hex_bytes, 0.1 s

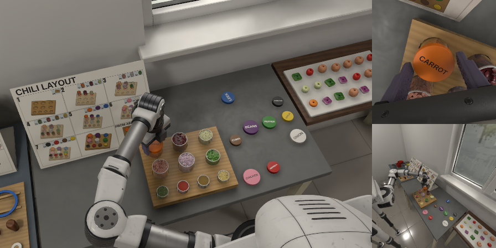R -78 1085 615, 0 100 0, 66 0 75, 67. Base. Camera 1165, 2 84 54, 100 -3 0

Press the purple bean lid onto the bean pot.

80080080080080080056E800800800
